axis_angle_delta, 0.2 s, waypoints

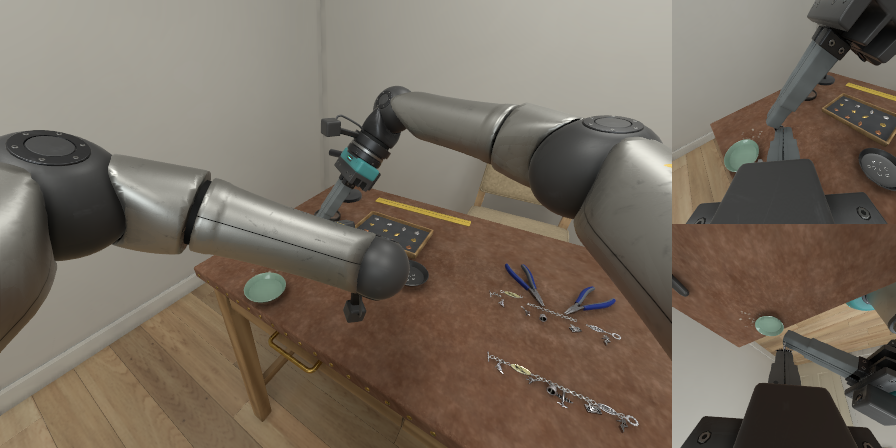R 531 -62 946, -7 57 -82, -99 -13 0, 0. L 521 -69 916, 89 13 -44, 14 -99 0, 0. Camera 98 -16 1216, 83 -15 -53, -18 -98 0

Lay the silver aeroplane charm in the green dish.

right position: 0.0 0.0 0.0
left position: 0.0 0.0 0.0; rotation: -0.17 0.84 -0.52 0.1; gripper: 1.3
